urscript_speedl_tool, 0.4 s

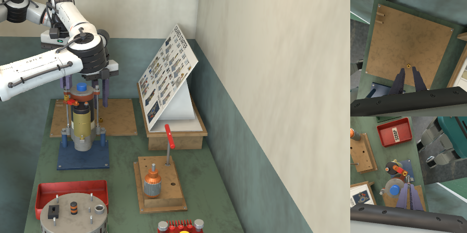R -311 596 1298, 0 100 0, -98 0 21, 9. L -234 770 1508, 0 100 0, 83 0 56, 26. Base. Camera 846, 3 47 88, 100 -7 0

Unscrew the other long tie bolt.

speedl(in_tool([0.000, -0.001, 0.000, 0.00, -0.01, -0.84]), a=5) # right
rq_move(255) # right
speedl(in_tool([0.000, 0.000, 0.000, 0.00, 0.00, 0.00]), a=5) # left
rq_move(203) # left
set_base([0.000, 0.000, 0.000])
